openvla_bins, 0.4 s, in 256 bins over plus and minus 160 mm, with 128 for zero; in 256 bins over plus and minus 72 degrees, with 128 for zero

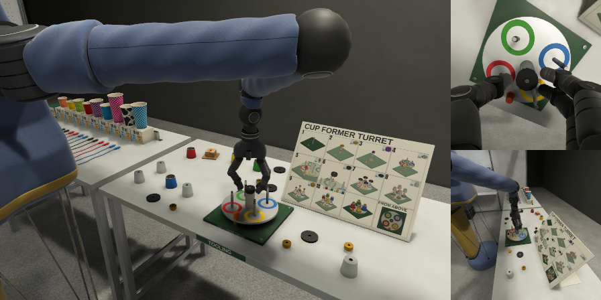R 86 126 1150, 2 92 40, 99 5 -16, 42, tips 0 -33 176, 15 32 178, -15 32 178. Base. Camera 710, -2 -91 -40

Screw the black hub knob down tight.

128 128 128 128 115 122 69 128 129 128 128 127 129 128 127 129 128 128 128
